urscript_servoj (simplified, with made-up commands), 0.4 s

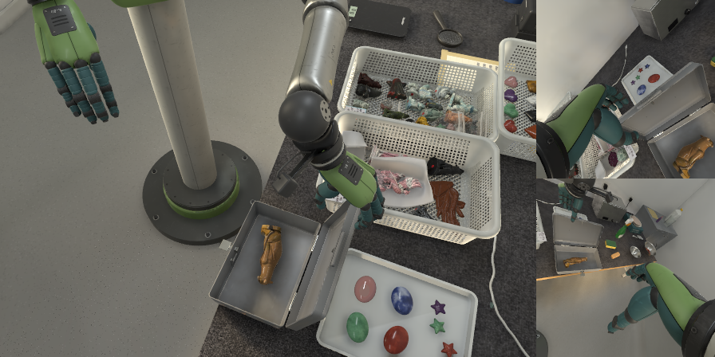R joints 97 49 -79 124 69 -88 69, 486 -140 427, 0 0 -100, 100 10 0, 96, tips 15 -12 123, 21 106 124, 4 106 125, -13 107 122, -28 104 102. L joints 78 14 -75 47 41 -85 76, 748 189 254, -8 -2 -100, -72 -69 7, 59, tips 15 -10 124, 21 -84 125, 4 -84 125, -12 -84 122, -27 -86 109. Camera 1034 -49 896, -52 18 -84, 34 94 0
right: servoj([1.6954, 0.8539, -1.3749, 2.1695, 1.1972, -1.5349, 1.2002])
right: rq_move(0)
right: set_thumb([0.015, -0.012, 0.123])
right: set_index([0.021, 0.106, 0.124])
right: set_middle([0.004, 0.106, 0.125])
right: set_ring([-0.013, 0.107, 0.122])
right: set_little([-0.028, 0.104, 0.102])
left: servoj([1.3687, 0.2399, -1.3138, 0.8253, 0.7201, -1.4883, 1.3309])
left: rq_move(97)
left: set_thumb([0.015, -0.010, 0.124])
left: set_index([0.021, -0.084, 0.125])
left: set_middle([0.004, -0.084, 0.125])
left: set_ring([-0.012, -0.084, 0.122])
left: set_little([-0.027, -0.086, 0.109])

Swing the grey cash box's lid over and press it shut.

left: servoj([1.3225, 0.2131, -1.3666, 0.7105, 0.7170, -1.3589, 1.3299])
left: set_thumb([0.015, -0.009, 0.124])
left: set_little([-0.027, -0.085, 0.109])
